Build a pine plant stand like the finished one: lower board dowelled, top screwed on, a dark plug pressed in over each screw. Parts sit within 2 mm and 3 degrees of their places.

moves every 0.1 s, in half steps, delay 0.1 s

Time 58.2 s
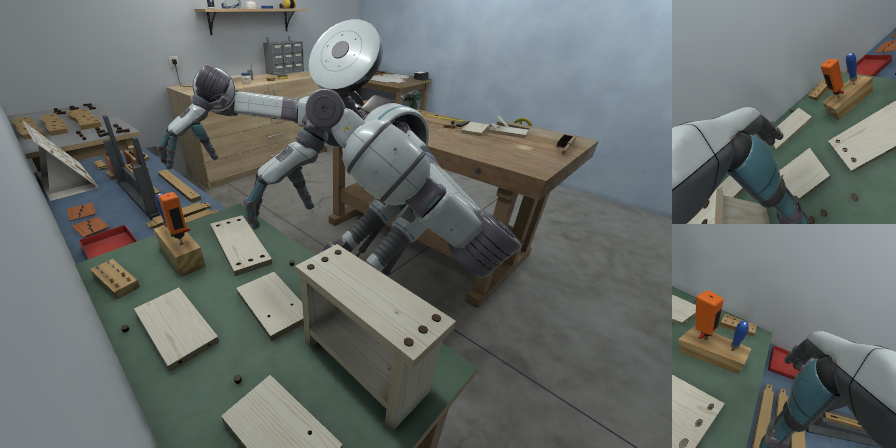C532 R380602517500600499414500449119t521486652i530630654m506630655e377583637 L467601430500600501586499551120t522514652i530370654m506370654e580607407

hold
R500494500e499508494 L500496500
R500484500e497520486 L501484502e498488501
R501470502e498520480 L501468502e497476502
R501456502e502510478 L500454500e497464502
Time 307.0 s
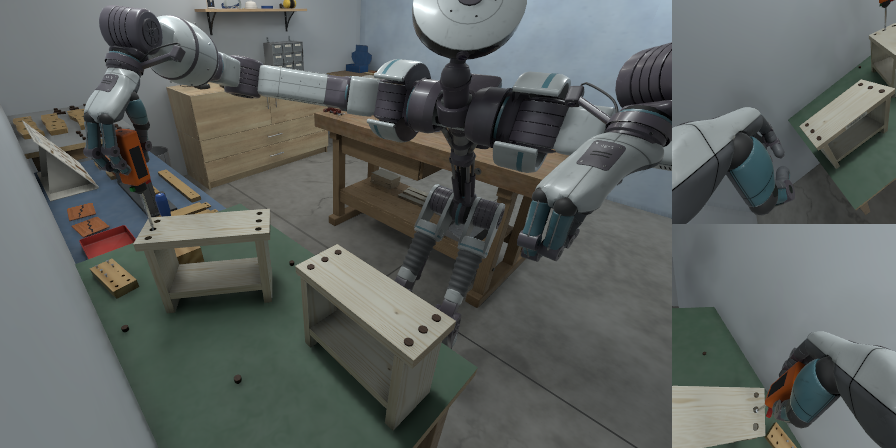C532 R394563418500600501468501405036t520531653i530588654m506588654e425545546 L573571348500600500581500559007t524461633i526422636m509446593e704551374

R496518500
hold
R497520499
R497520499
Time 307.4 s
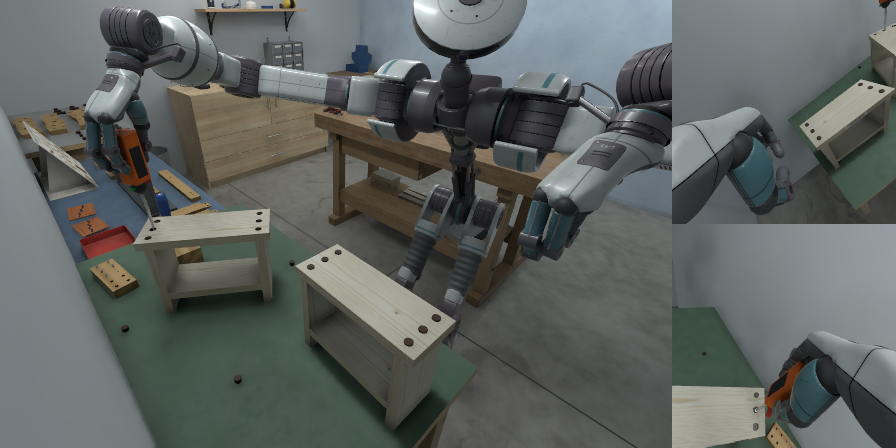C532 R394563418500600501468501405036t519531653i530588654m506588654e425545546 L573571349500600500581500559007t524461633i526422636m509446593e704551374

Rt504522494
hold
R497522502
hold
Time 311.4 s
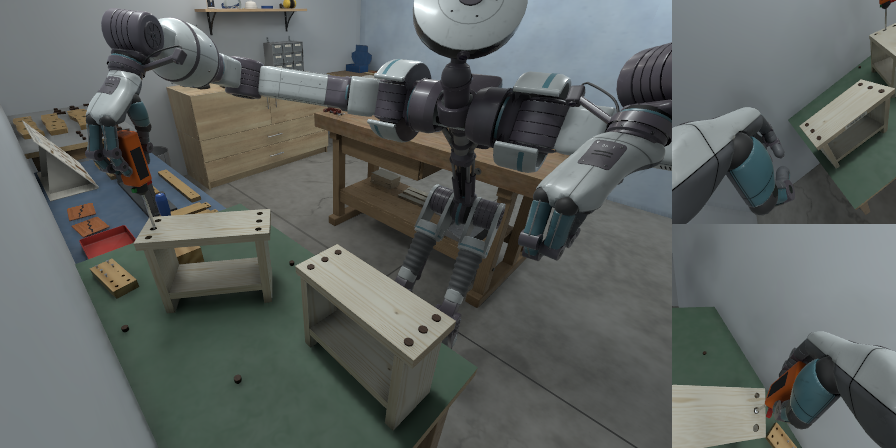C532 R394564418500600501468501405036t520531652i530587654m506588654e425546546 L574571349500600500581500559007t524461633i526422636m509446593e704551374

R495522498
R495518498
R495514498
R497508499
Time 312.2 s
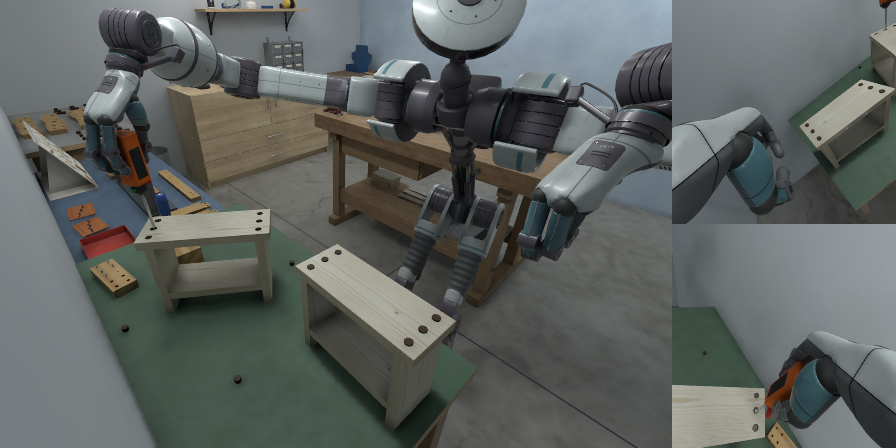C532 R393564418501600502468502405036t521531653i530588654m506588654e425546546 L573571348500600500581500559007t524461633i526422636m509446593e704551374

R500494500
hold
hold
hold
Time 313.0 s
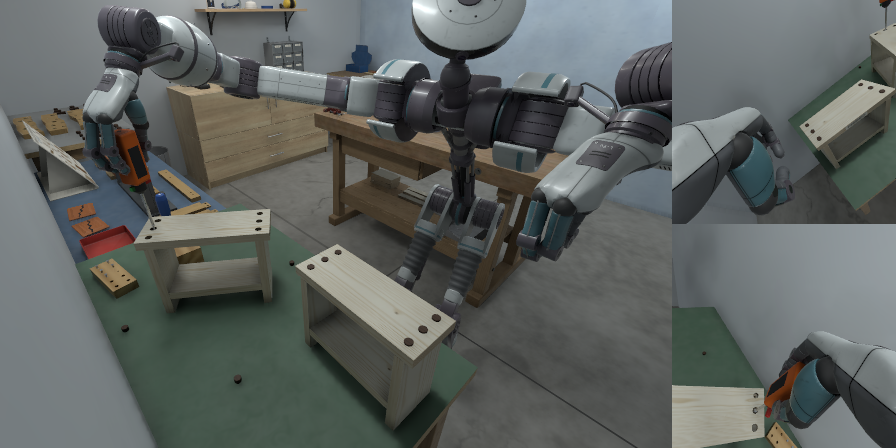C532 R393563418501600502468502405036t521531653i530588654m506588654e425546546 L573571348500600500581500559007t524461633i526422636m509446593e704551374

R503498501499500503500t501522494
R503500501
hold
R503502501498500501500
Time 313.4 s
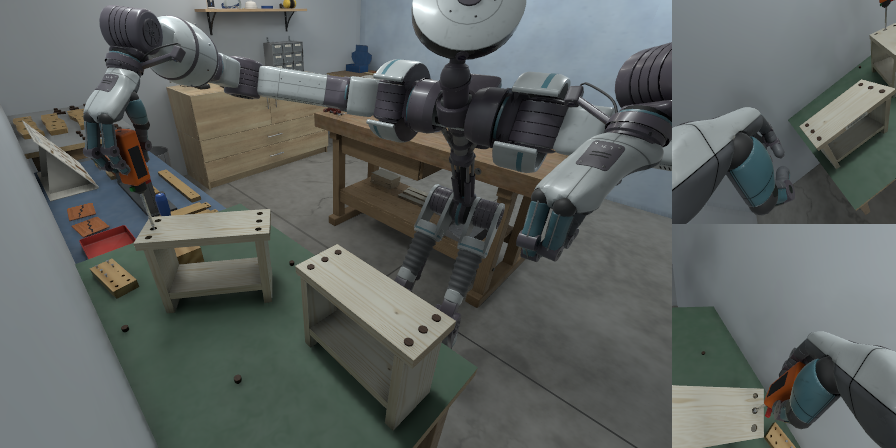C532 R394563418500600501468501405036t520531653i530588654m506588654e425546546 L573571348500600500581500559007t524461633i526422636m509446593e704551374

R503502501
R501504502
R500504500
R500506500
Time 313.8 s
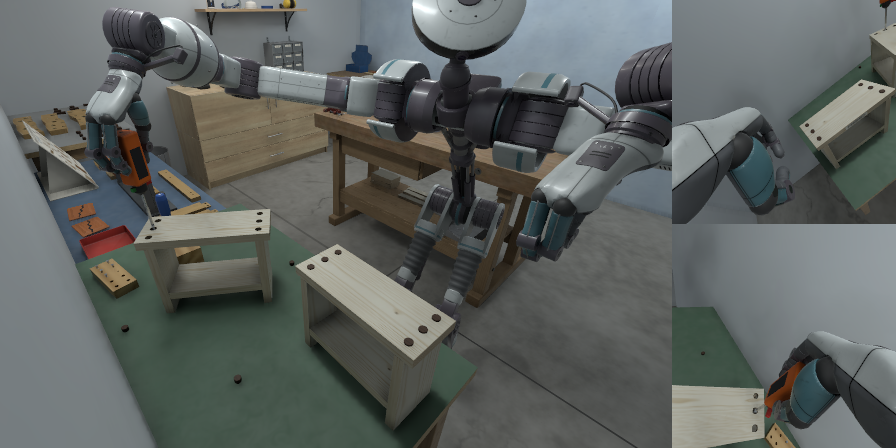C532 R394564418499600501468500405036t520531653i530588654m506588654e425546547 L573571348500600500581500559007t524461633i526422636m509446593e704551374

R499508498
R497510499
R497512499
R498512501
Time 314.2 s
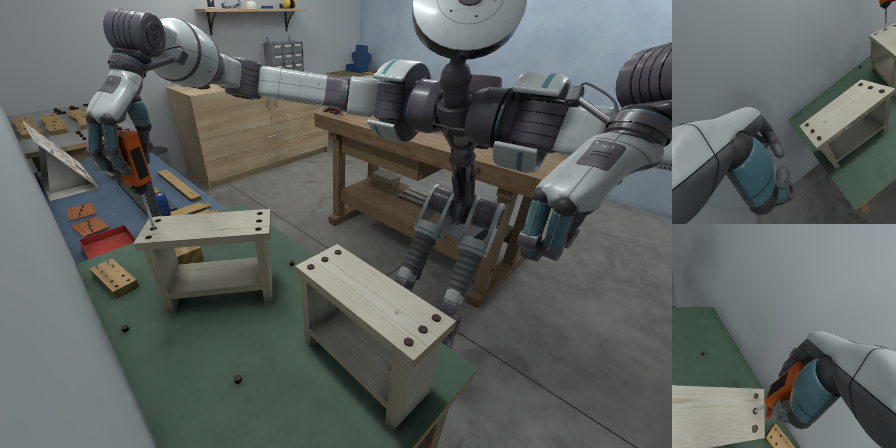C532 R394564418499600500468500405036t520531653i530588654m506589654e425546547 L573571348500600500581500559007t524461633i526422636m509446593e704551374

R498514501
hold
R497514499
hold
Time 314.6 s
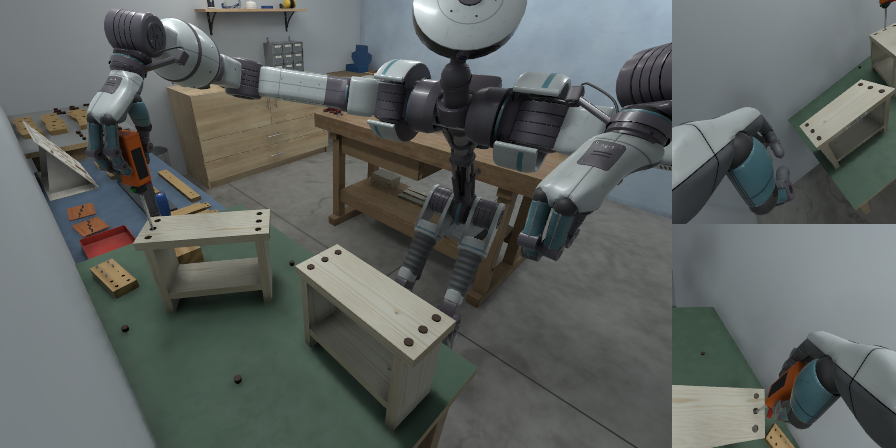C532 R394564418499600500468500405036t519531652i530588654m506589654e425547547 L573571348500600500581500559007t524461633i526422636m509446593e704551374

hold
R497516499e502494503
Re501498506
hold
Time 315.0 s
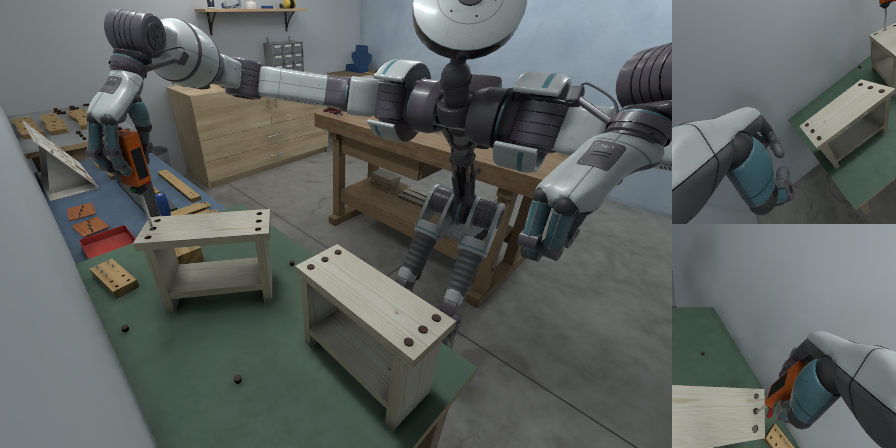C532 R394564418498600500468500405036t519531652i530588654m506589654e425545547 L573571348500600500581500559007t524461633i526422636m509446593e704551374

R497518499
hold
R497518499
hold
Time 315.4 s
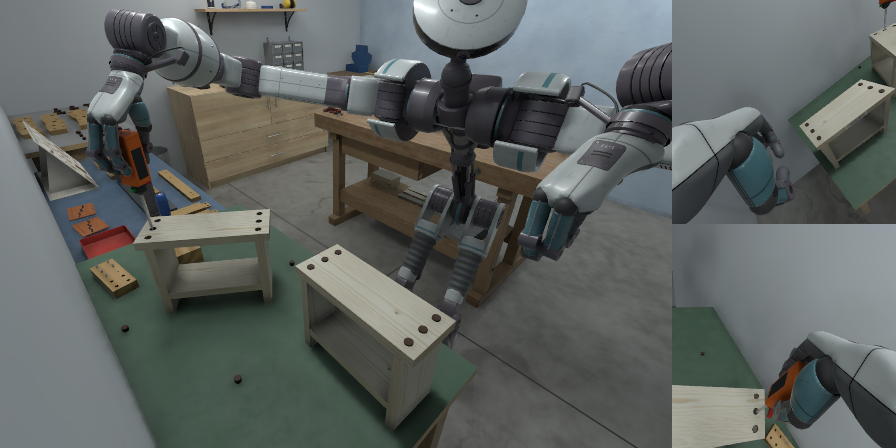C532 R394564418498600500468500405036t519531652i530587654m506589654e425546547 L573571348500600500581500559007t524461633i526422636m509446593e704551374

hold
R496520500
hold
R497520499
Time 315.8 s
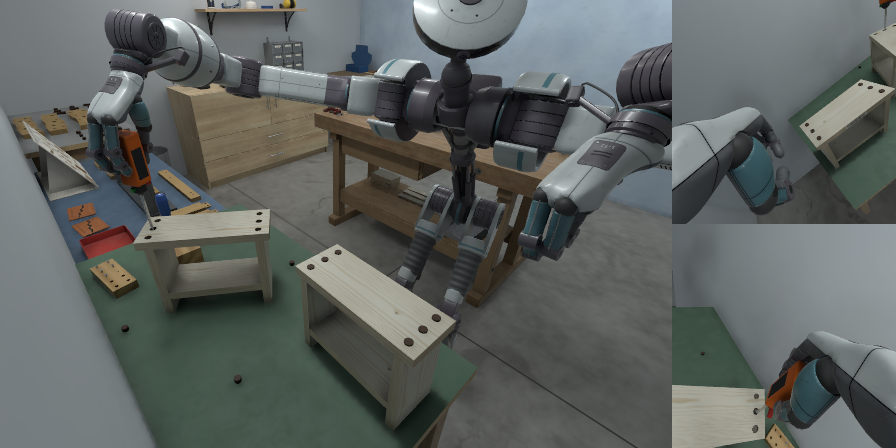C532 R394564418498600500468499405036t519531652i530587654m506589654e425546547 L573571349500600500581500559007t524461633i526422636m509446593e704551374

R497520499
hold
hold
hold
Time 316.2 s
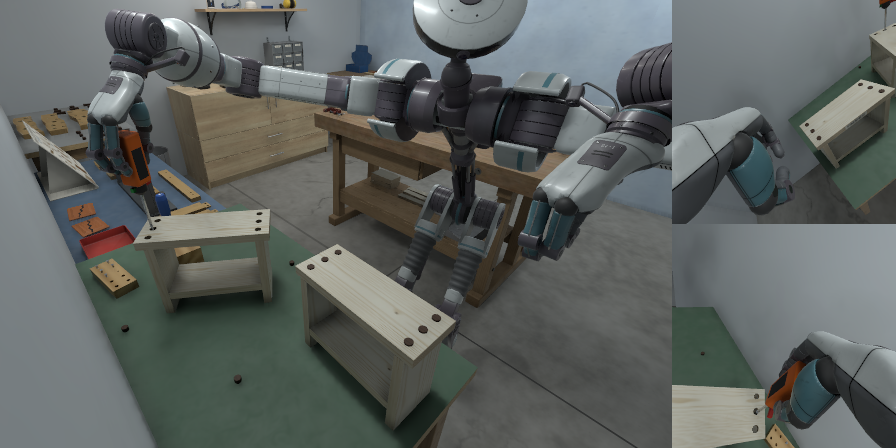C532 R394564418498600500468499405036t519532652i530587654m506589654e425546547 L573571349500600500581500559007t524461633i526422636m509446593e704551374

hold
hold
Rt505522495i500487497
hold
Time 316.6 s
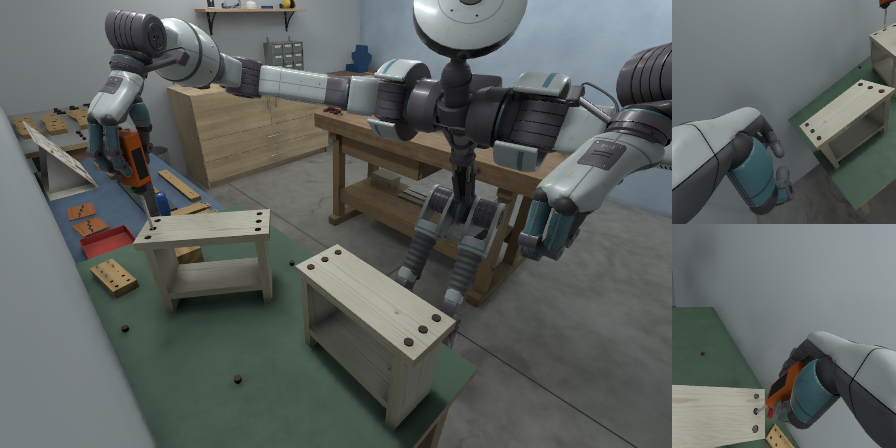C532 R394564418498600500468499405036t519532652i530587654m506589654e425546547 L573571349500600500581500559007t524461633i526422636m509446593e704551374

hold
hold
R496522500
hold
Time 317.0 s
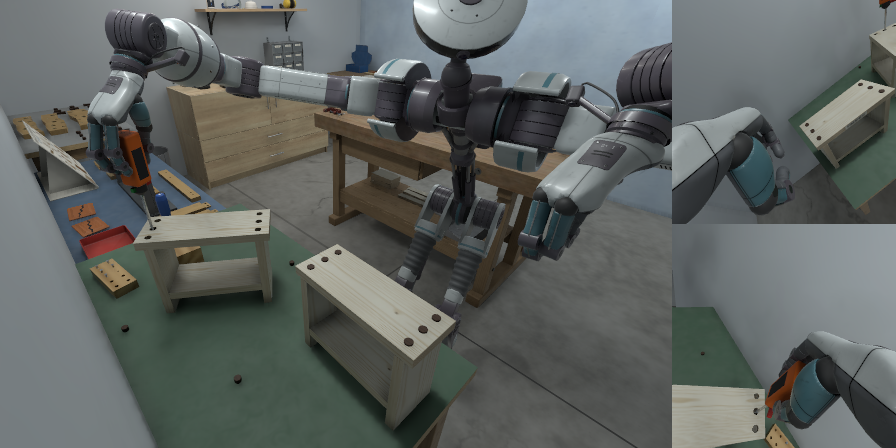C532 R394564418498600500468499405036t520531652i530587654m506589654e425546548 L573571349500600500581500559007t524461633i526422636m509446593e704551374

hold
hold
R496524498
hold
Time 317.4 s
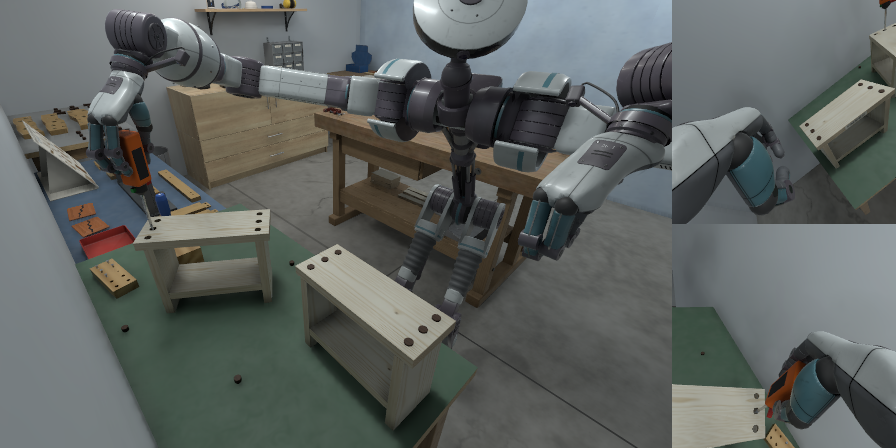C532 R394564418498600500468499405036t520531652i530587654m506589654e425546548 L574571349500600500581500559007t524461633i526422636m509446593e704551374

hold
R496526500
hold
hold
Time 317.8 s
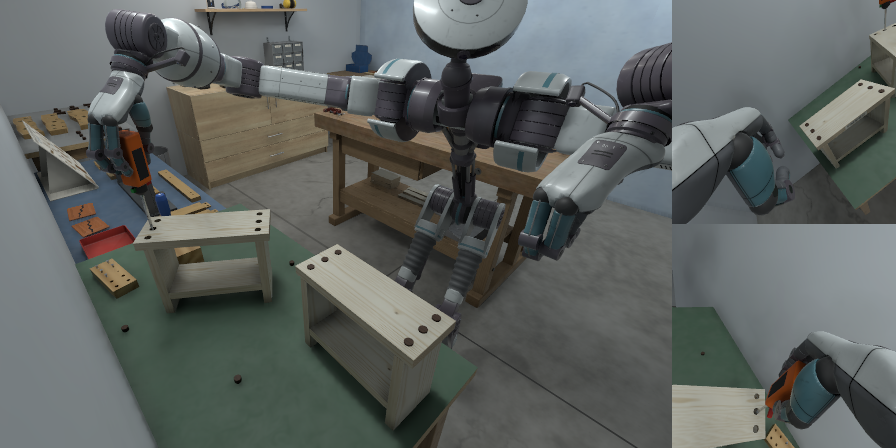C532 R394564418498600500468499405036t520531652i530587654m506589654e425546548 L574571349500600500581500559007t524461633i526422636m509446593e704551374

hold
hold
hold
hold
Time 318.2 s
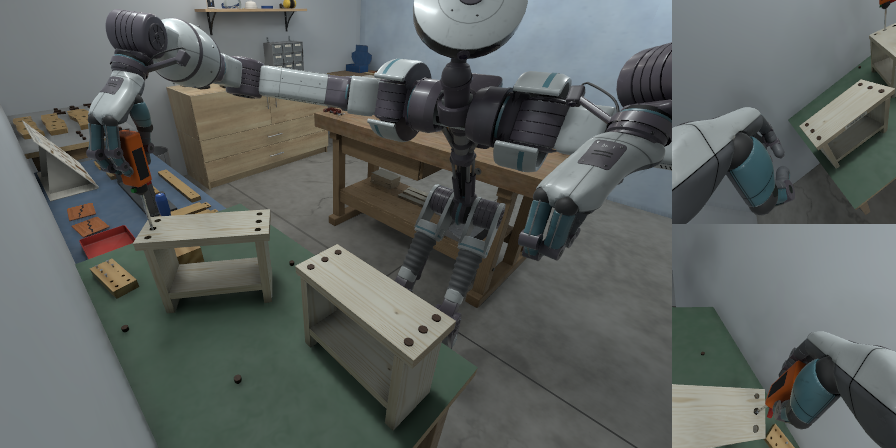C532 R394564418498600500468499405036t520531652i530587654m506589654e425546548 L574571349500600500581500559007t524461633i526422636m509446593e704551374

R495524498
R495522498
R495518498
R496512500
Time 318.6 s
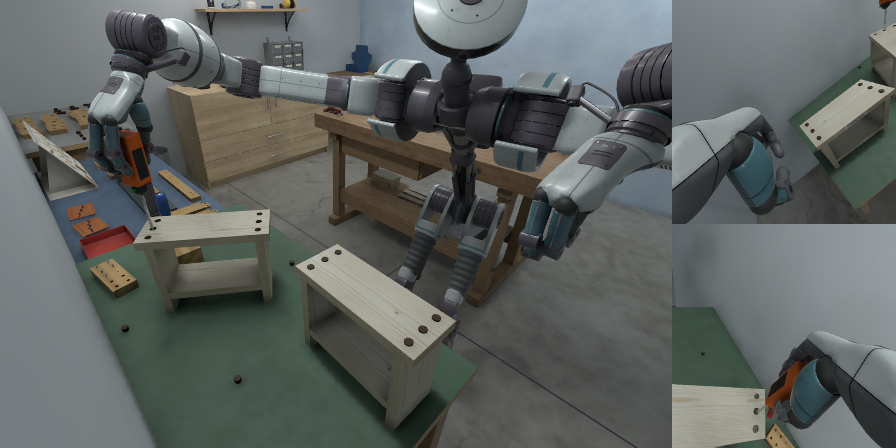C532 R394564418498600500468499405036t520531653i530587654m506589654e425546547 L574571349500600500581500559007t524461633i526422636m509446593e704551374

R496508500
R497504499
R497498499
R500496500
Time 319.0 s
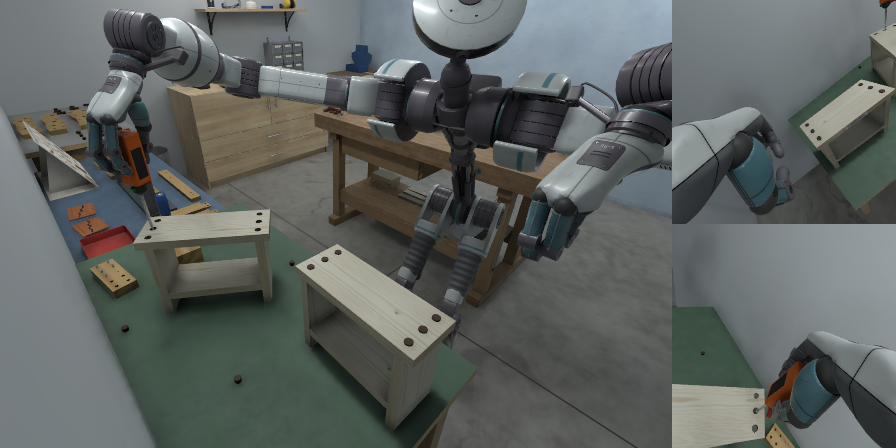C532 R394564418499600501468500405036t520531653i530587654m506588654e425546547 L573571348500600500581500559007t524461633i526422636m509446593e704551374

R500494500
R500494500
R500494500
hold
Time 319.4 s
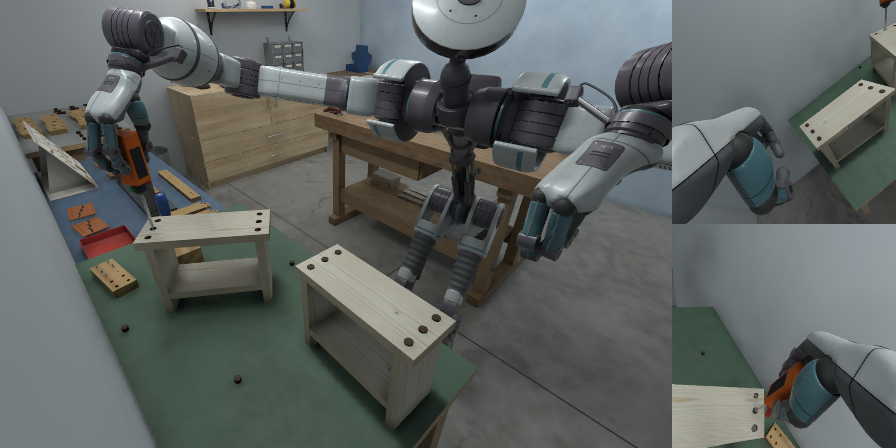C532 R394563418499600501468500405036t521531653i530588654m506588654e425546547 L573571348500600500581500559007t524461633i526422636m509446593e704551374

hold
Rt501522494m500492498
hold
hold
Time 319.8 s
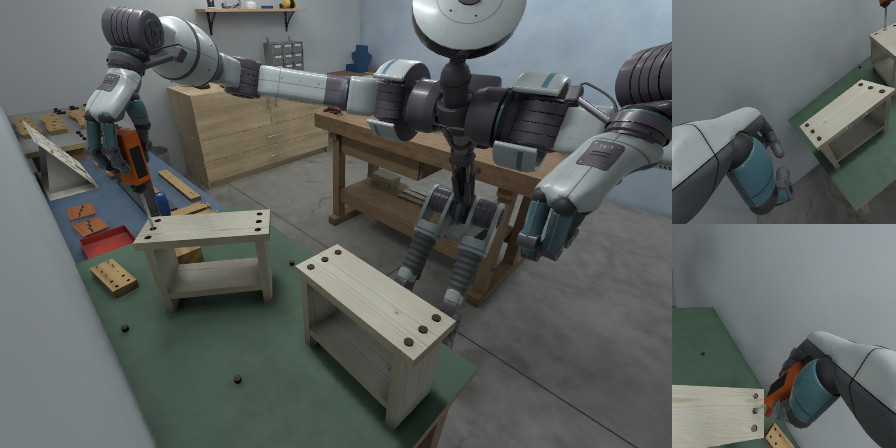C532 R394563418499600501468500405036t521531653i530588654m506588655e425545547 L573571348500600500581500559007t524461633i526422636m509446593e704551374

L491502505
L479504512500502500500
R500498500 L456510523500504500500
R500498500 L434514530500508500500
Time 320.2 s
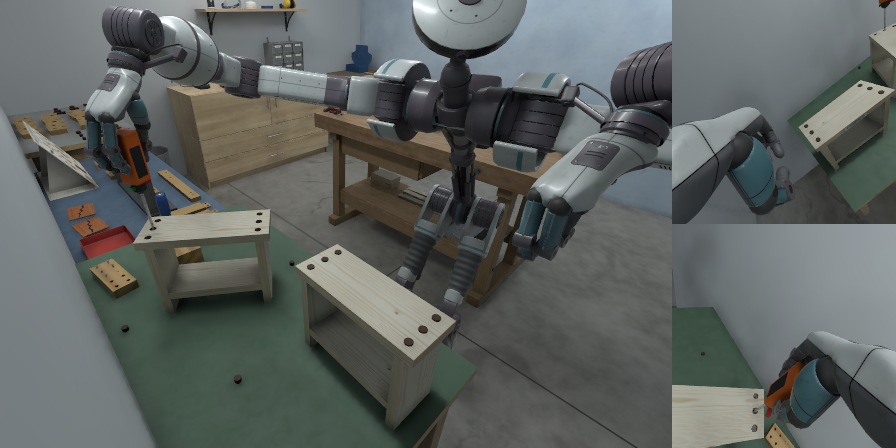C532 R394563418499600501468500405036t520531653i530588654m506589655e425545547 L570572350500600500581500559007t524461633i526422636m509446593e701550371

L414516539500510500500
L402518546500510500500
L396518552500510500500e405470446
L396518552500512500500
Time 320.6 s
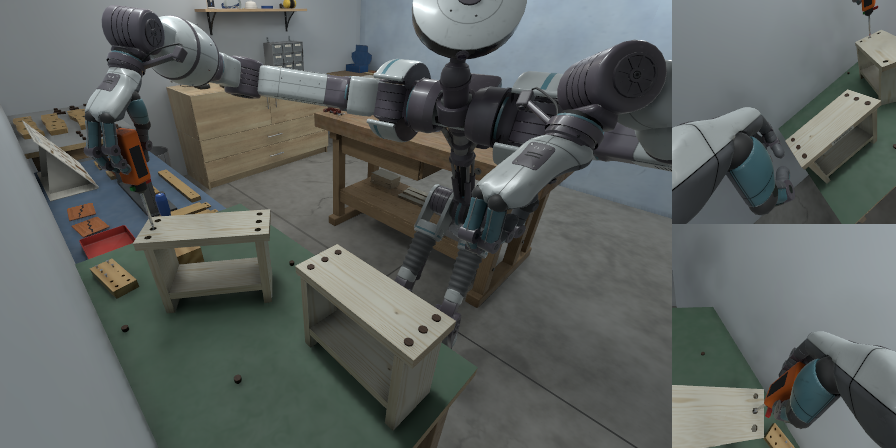C532 R394563418499600501468500405036t520531653i530588654m506589655e425545547 L552575358501600500585499553007t524461633i526422636m509446593e684546360

L395514550500512500500
L395516550501512502500
L393514551501512502500e387478463
L393516551501512502500
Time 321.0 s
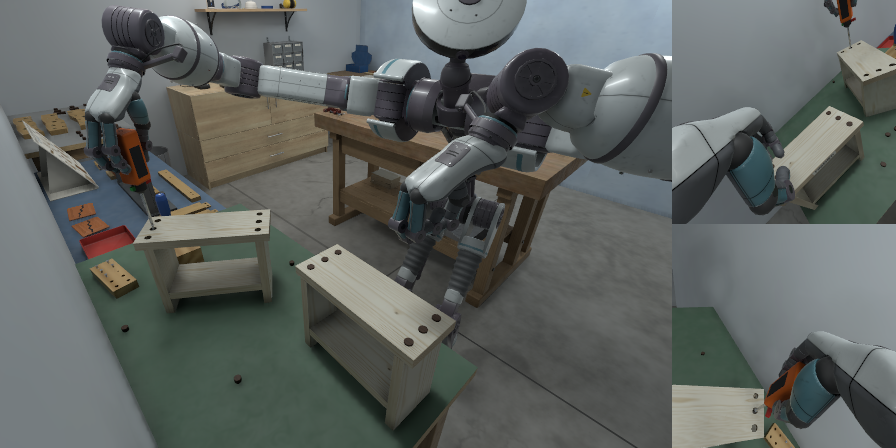C532 R394563418499600501468500405036t520531653i530588654m506589655e425545547 L531578369501600500589499546007t524461633i526422636m509446593e661542351

L395512550498512501500
L396516552499512503500e387490479
L396514552499512503500e384492485
L396516552501512502500e380494492
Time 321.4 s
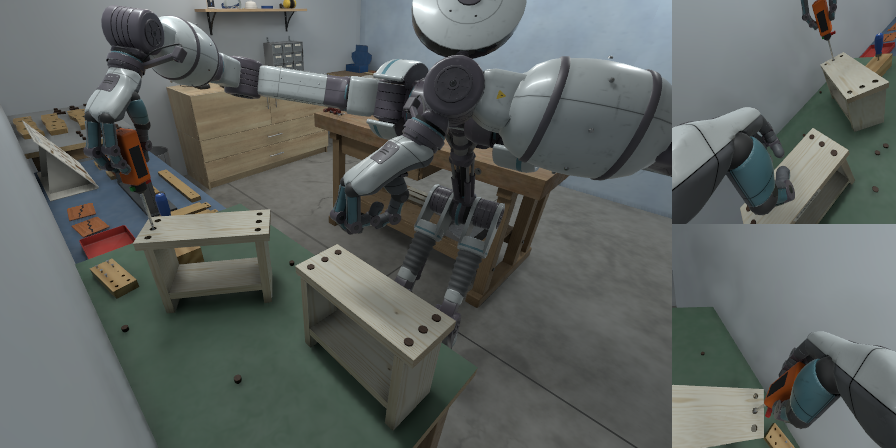C532 R394563418499600501468500405036t520531653i530588654m506589655e425545547 L508581379501600500592499538007t524461633i526422636m509446593e637539346

L395518550500512500500e382498495
L395518550499512503500e385496503
L393518551499512503500
L396520552501512502500
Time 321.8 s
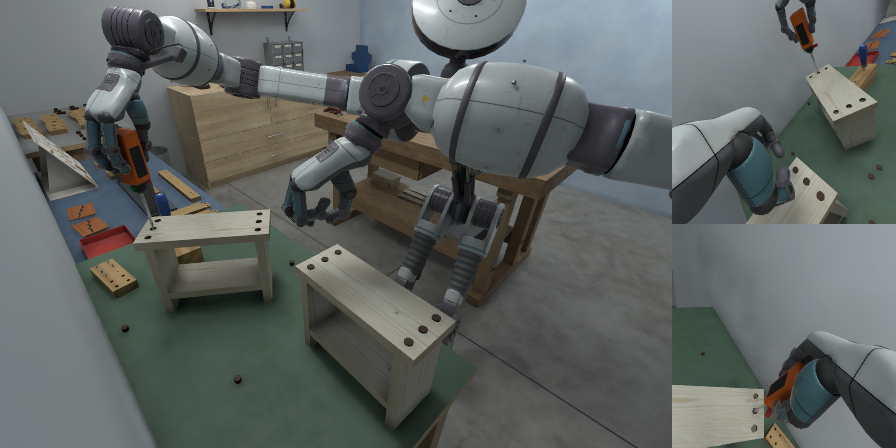C532 R394563418499600501468500405036t520531653i530588654m506589655e425546547 L487585389501600500595499530007t524461633i526422636m509446593e612538347

L397522549501512502500e390510516
L399528548499512503500e397508521
L407534546499510503500
L417540540499510503500
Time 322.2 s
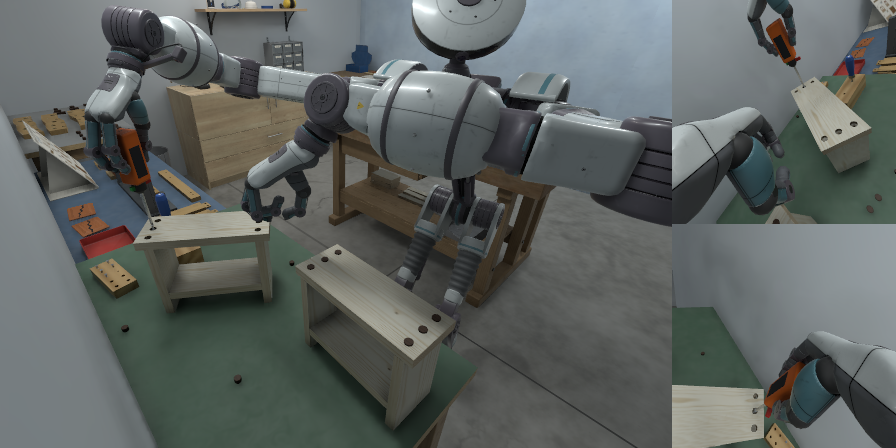C532 R394563418499600501468500405036t520531653i530588654m506589655e425546547 L463591401502600500598498521007t524461633i526422636m509446593e590540351

Rt500522494m501491497 L437544531499508503500
L458544519499506503500
L480540509e480522505
Re502494499 L493536504e494514501
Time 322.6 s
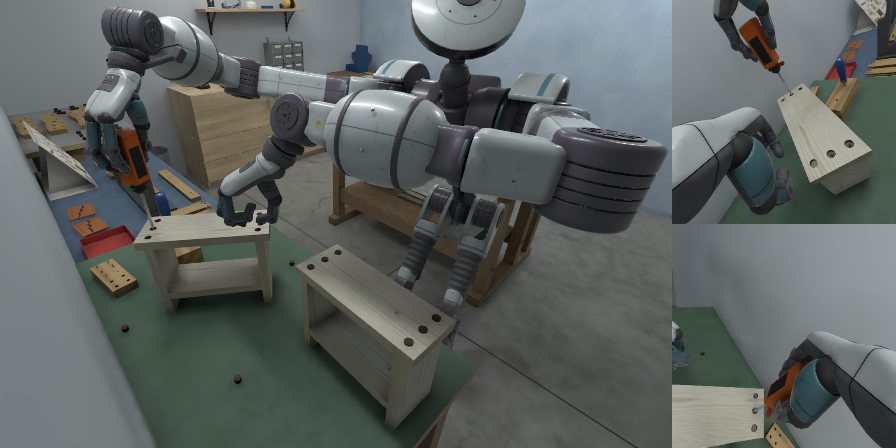C532 R394563418499600501468500405036t519531653i530587654m506589655e425546547 L453599406501600500599499517007t524461633i526422636m509446593e580546354

L501528502
L500514500
L503512501
hold
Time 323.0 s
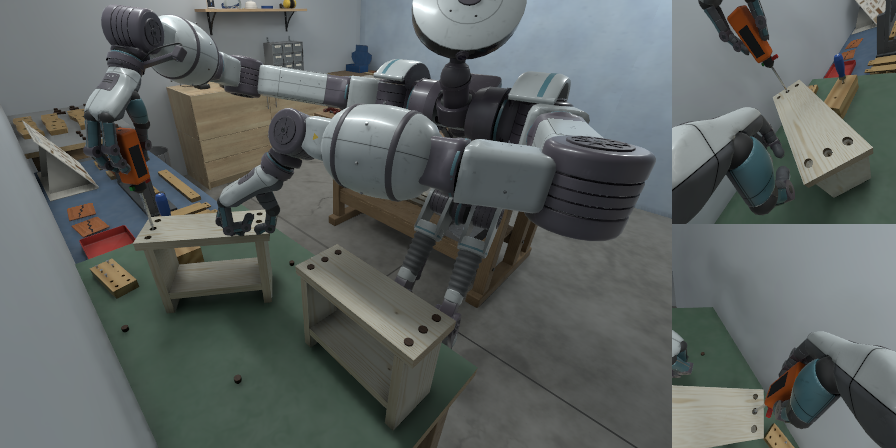C532 R394563418499600501468500405036t519531653i530587654m506589655e425545547 L453604406500600500599500517007t524461633i526422636m509446593e580547353

L500500500
hold
hold
L500504500
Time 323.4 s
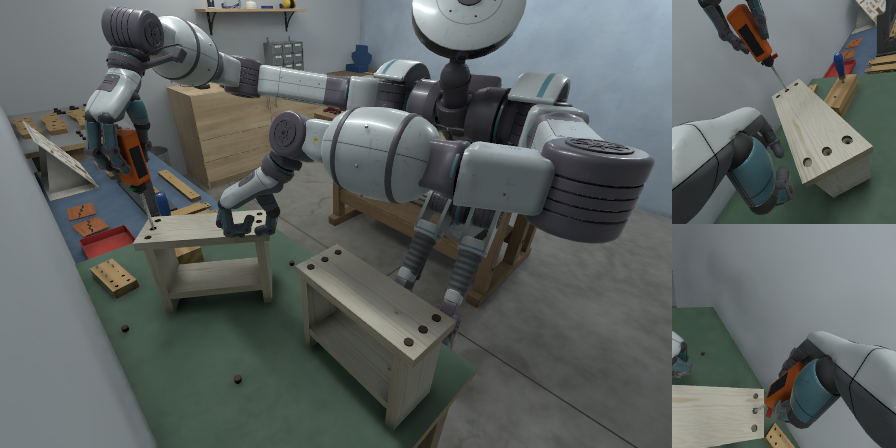C532 R394563418499600501468500405036t519531653i530587654m506589655e425545547 L453604406500600500599500517007t524461633i526422636m509446593e580547353

L500508500
Rt502522494 L500514500
L498518501500502500500
L498520501
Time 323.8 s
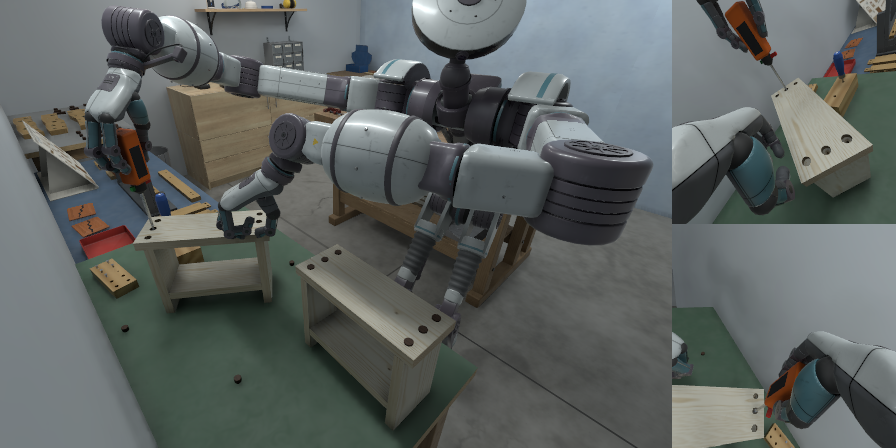C532 R394563418499600501468500405036t519531653i530587654m506589655e425545547 L453606406500600500599500517007t524461633i526422636m509446593e580549353

L498520501
L501516502
L500512504
L500506504
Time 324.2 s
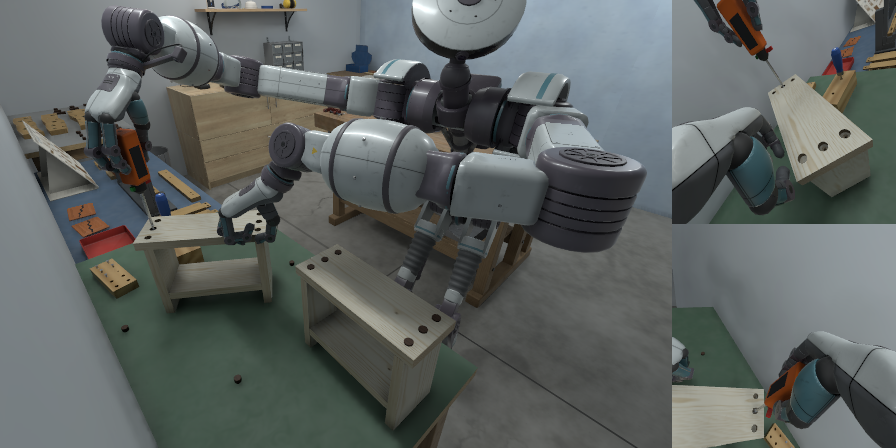C532 R394563418499600501468500405036t519531653i530587654m506589655e425545547 L452610406500600500599500516007t524461633i526422636m509446593e579551353

L499502507
hold
L500500504
L500500504
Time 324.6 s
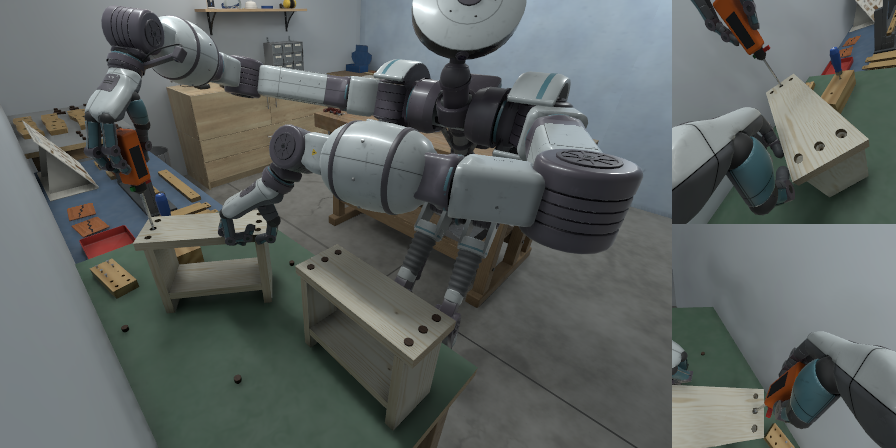C532 R394563418499600501468500405036t519531653i530587654m506589655e425545547 L452611408500600500599500516007t524461633i526422636m509446593e579552354

hold
hold
hold
Rt503522494
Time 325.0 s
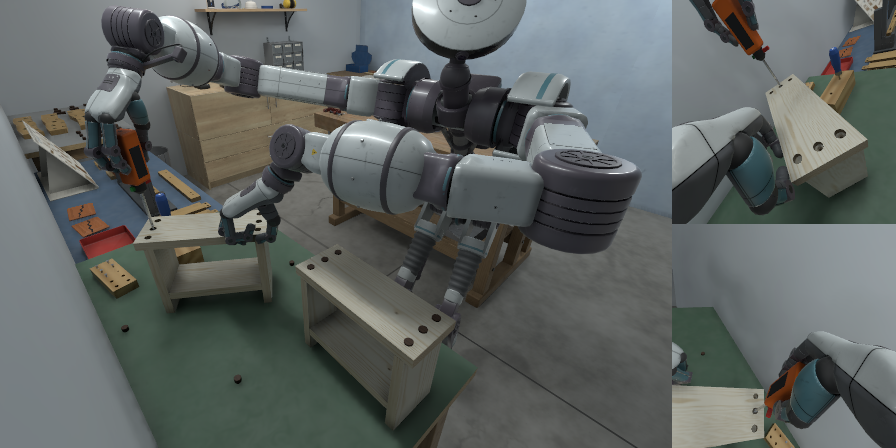C532 R394563418499600501468500405036t519531653i530587654m506589655e425545547 L452611408500600500599500516007t524461633i526422636m509446593e578552354

hold
hold
L499500503
hold
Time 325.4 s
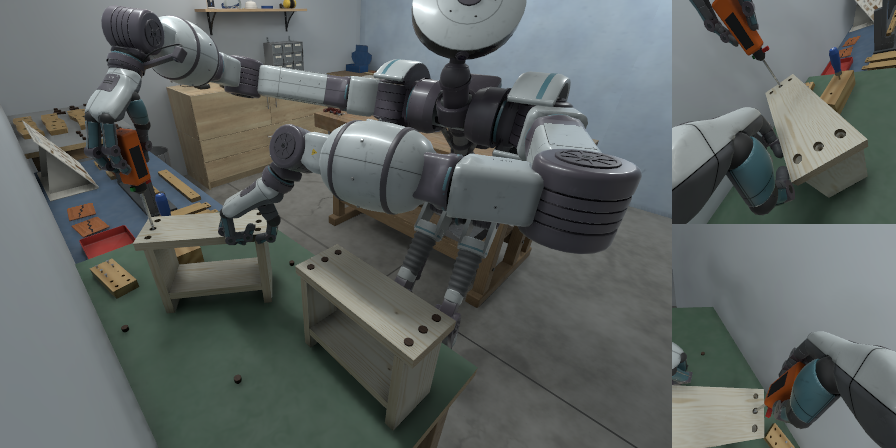C532 R394563418499600501468500405036t520531653i530588654m506589655e425545547 L452611408500600500599500516007t524461633i526422636m509446593e578552354

L499500503
L500500504
hold
hold
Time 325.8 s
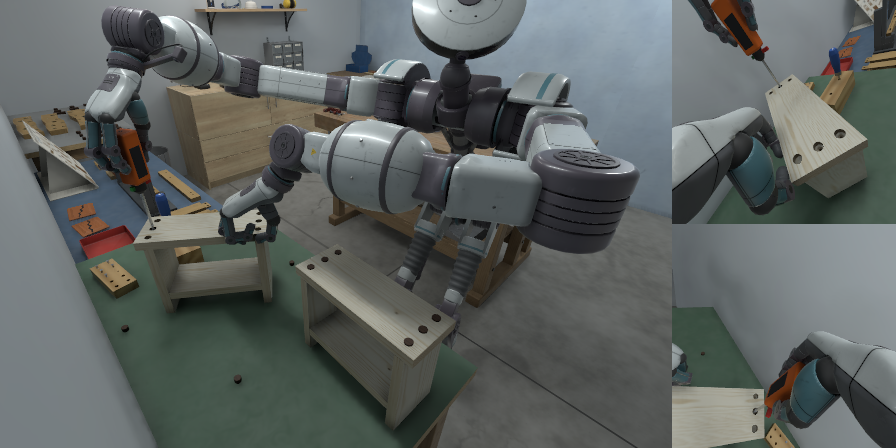C532 R394563418499600501468500405036t520531653i530588654m506589655e425545547 L452611409500600500599500516007t524461633i526422636m509446593e578552354

Li500501499
hold
hold
hold
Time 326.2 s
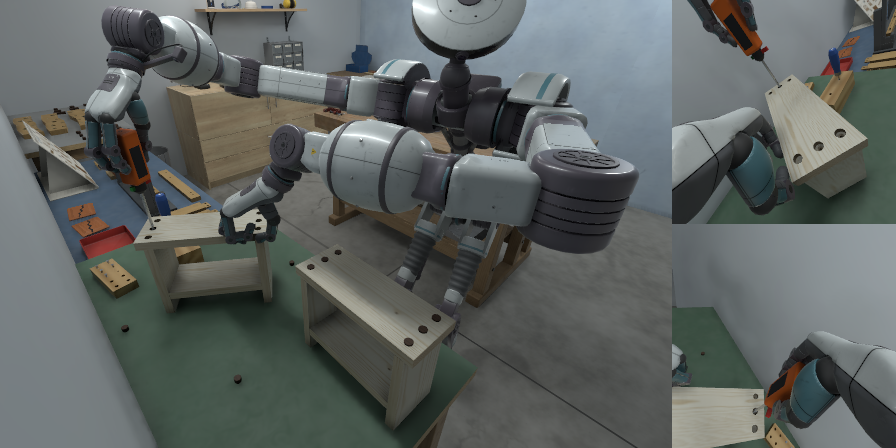C532 R394563418499600501468500405036t520531653i530588654m506589655e425545547 L452611409500600500599500516006t524461633i526423635m509446593e578552354

hold
L501498502
R500498500
R500500500
L500500500
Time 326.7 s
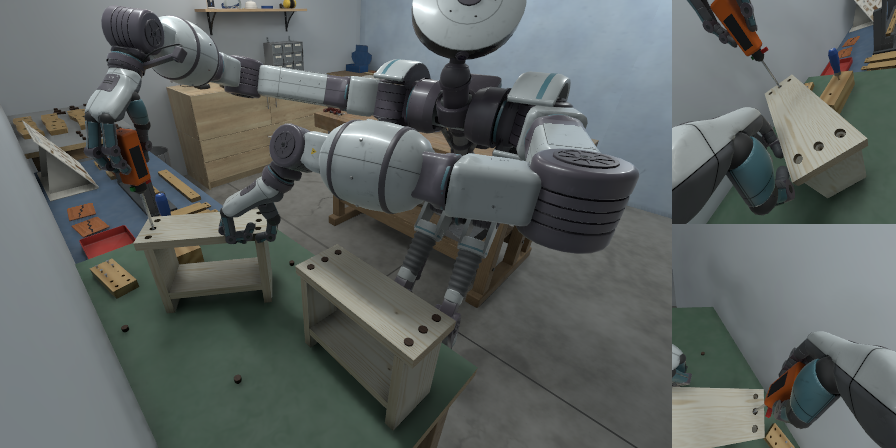C532 R394563418499600501468500405036t520531653i530588654m506589655e425545547 L452611409500600500599500516006t524461633i526423635m509446593e578552354

R498502501
R498502501
R500504500
R500504500
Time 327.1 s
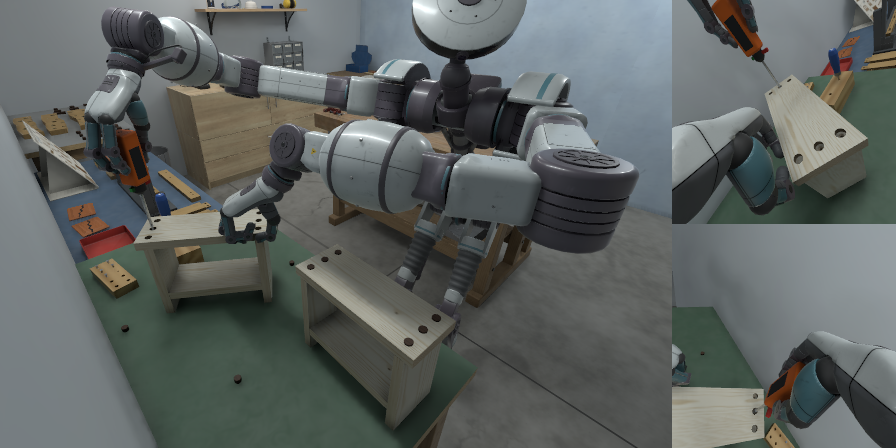C532 R393564418499600501468500405036t520531653i530588654m506589654e425545547 L452611409500600500599500516006t524461633i526423635m509446593e578552354

R500506500
R500508500
R500510500
R498512501
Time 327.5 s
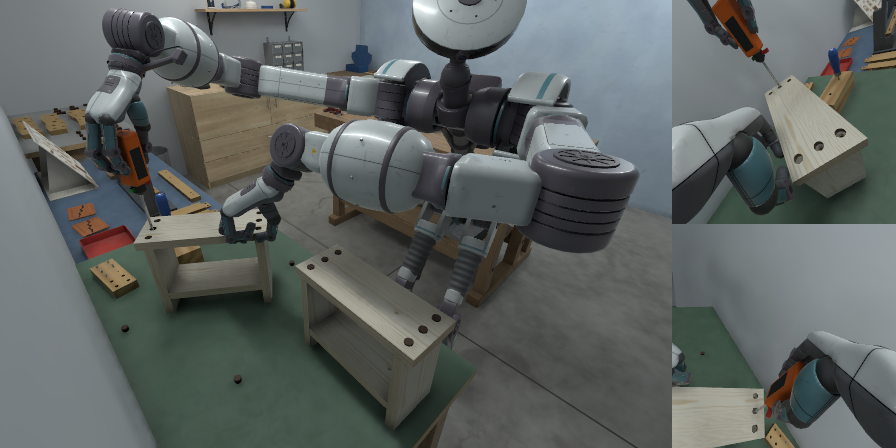C532 R394564418499600500468500405036t520531653i530588654m506589654e425546547 L452611409500600500599500516006t524461633i526423635m509446593e578552354

R498512501
hold
R497514499
R497514499
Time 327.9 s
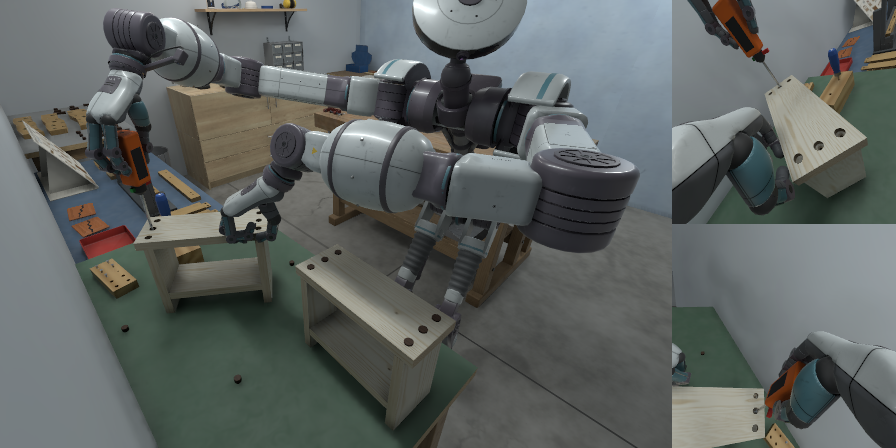C532 R394564418499600500468500405036t520531653i530587654m506589654e425546547 L452611409500600500599500516006t524461633i526423635m509446593e578552354

hold
hold
R497516499
hold
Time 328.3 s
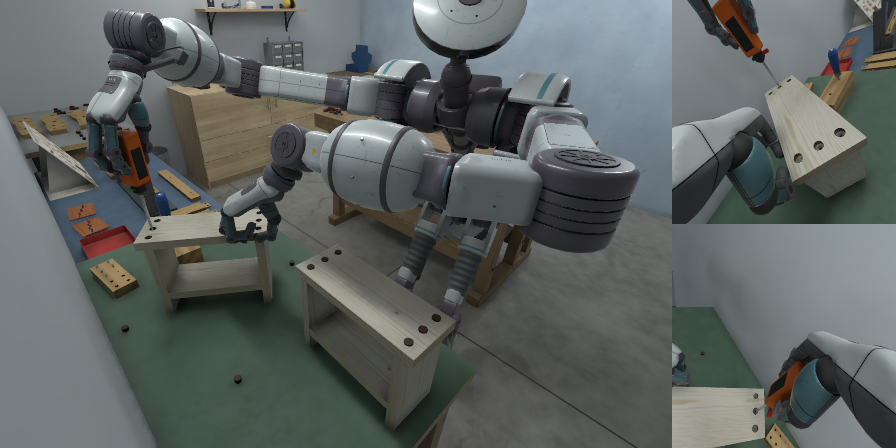C532 R394564418499600500468500405036t519531653i530587654m506589654e425546547 L452611409500600500599500516006t524461633i526423635m509446593e578552354

hold
hold
R497518499
hold
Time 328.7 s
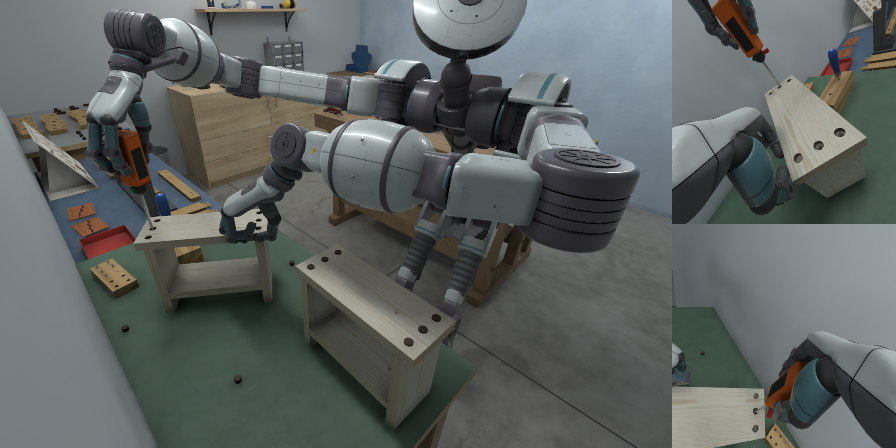C532 R394564418499600500468500405036t519531653i530587654m506589654e425546547 L452611409500600500599500516006t524461633i526423635m509446593e578552354

hold
hold
R496520500
hold
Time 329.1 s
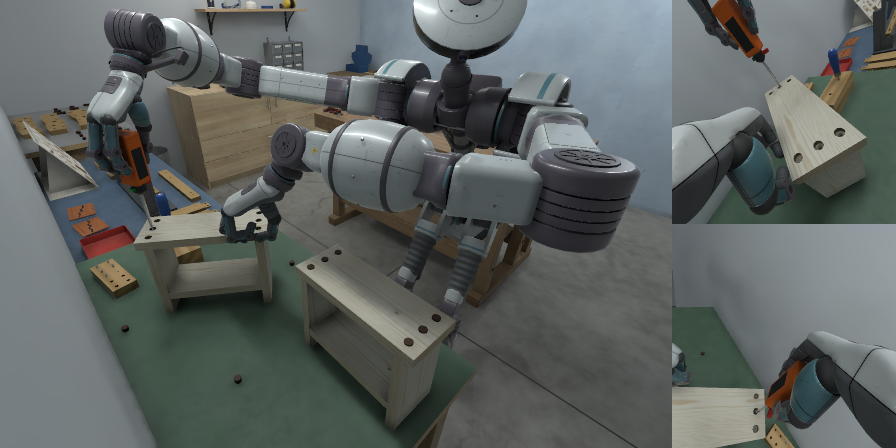C532 R394564418499600500468499405036t520531652i530587654m506589654e425546547 L453610409500600500599500516006t524461633i526423635m509446593e578552354

hold
hold
hold
hold
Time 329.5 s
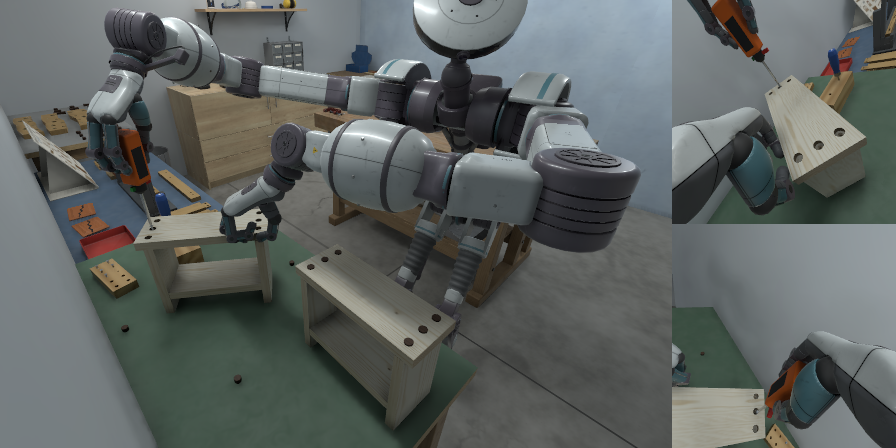C532 R394564418499600500468499405036t520531652i530587654m506589654e425546547 L453610409500600500599500516006t524461633i526423635m509446593e578552354

R496524500
hold
hold
hold
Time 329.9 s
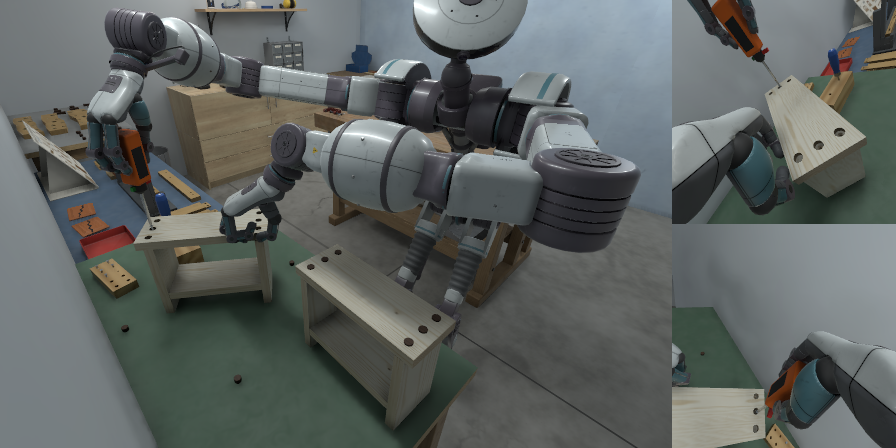C532 R394564419498600500468499405036t520531652i530587654m506588654e425546547 L453610409500600500599500516006t524461633i526423635m509446593e578552354

hold
hold
hold
hold
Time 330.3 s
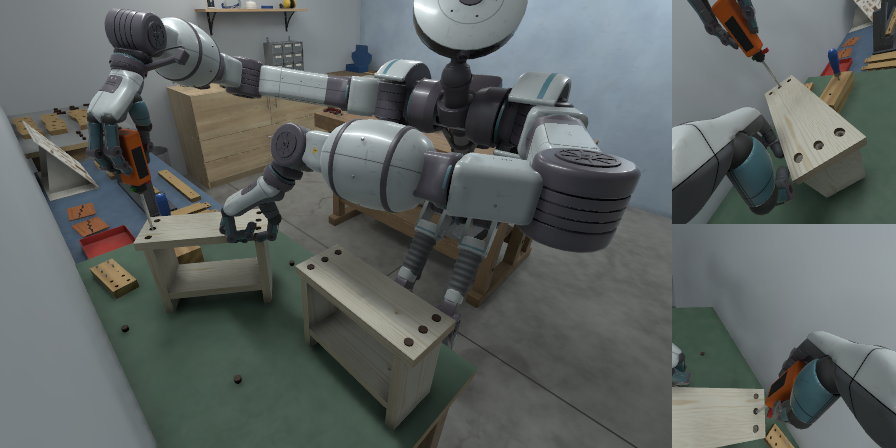C532 R394564419498600500468499405036t520531652i530587654m506588654e425546547 L453610409500600500599500516006t524461633i526423635m509446593e578552354

R495526498
hold
hold
hold
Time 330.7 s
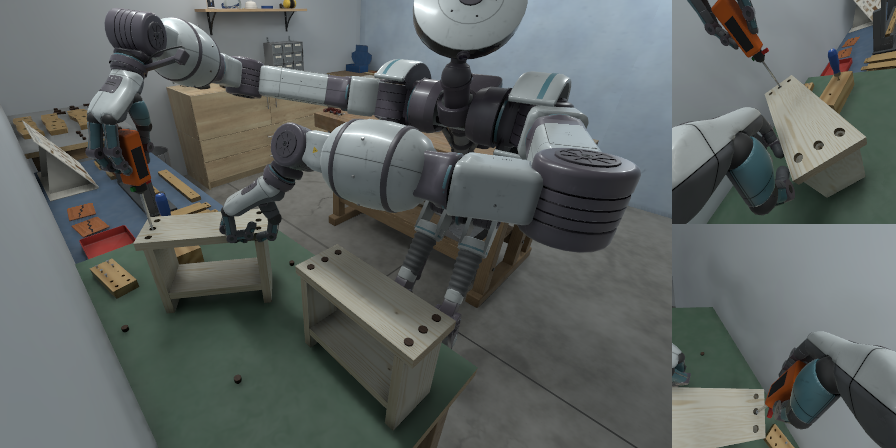C532 R394564418498600500468499405036t520531652i530587654m506588654e425546547 L453610409500600500599500516006t524461633i526423635m509446593e578552354

hold
R495528498
hold
hold
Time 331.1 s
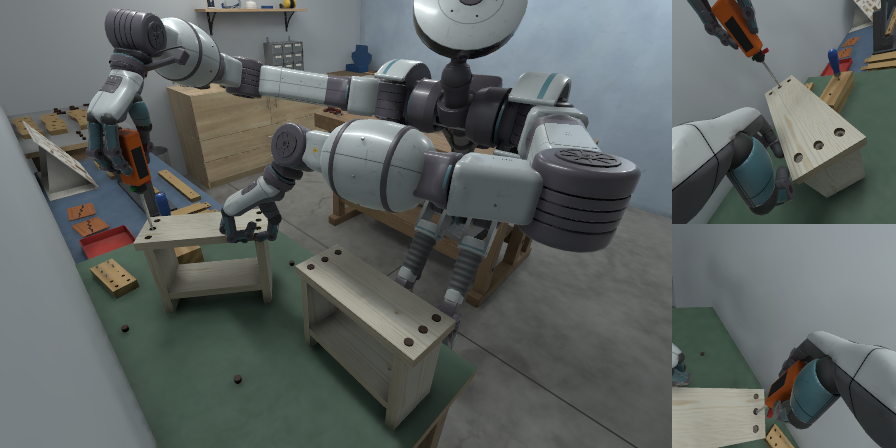C532 R394564418498600500468499405036t520531652i530587654m506588654e425546547 L453610409500600500599500516006t524461633i526423635m509446593e578552354

R494530501
hold
hold
hold
